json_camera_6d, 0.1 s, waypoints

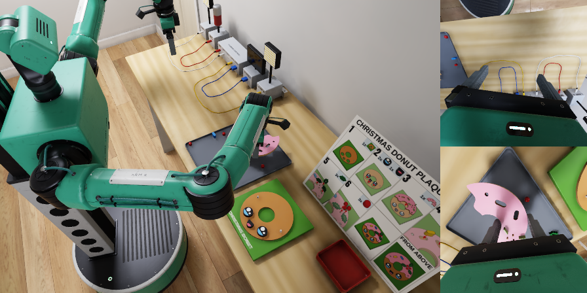R 129 4 1098, 5 64 77, -11 77 -63, 59. L -193 -410 1211, 6 63 77, -21 -75 63, 110. Base. Camera 925, -6 -63 -77
{"right": {"position": [0.129, 0.004, 1.098], "rotation": [0.993, 0.047, -0.110, -0.106, 0.771, -0.628], "gripper": 0.059}, "left": {"position": [-0.193, -0.410, 1.211], "rotation": [-0.977, 0.195, -0.088, -0.206, -0.748, 0.631], "gripper": 0.110}, "base": [0.000, 0.000, 0.000]}

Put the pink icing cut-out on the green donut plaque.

{"right": {"position": [0.134, 0.018, 1.087], "rotation": [0.995, -0.103, 0.015, 0.088, 0.764, -0.639], "gripper": 0.048}, "left": {"position": [-0.193, -0.410, 1.212], "rotation": [-0.977, 0.195, -0.087, -0.206, -0.749, 0.630], "gripper": 0.110}, "base": [0.000, 0.001, 0.000]}
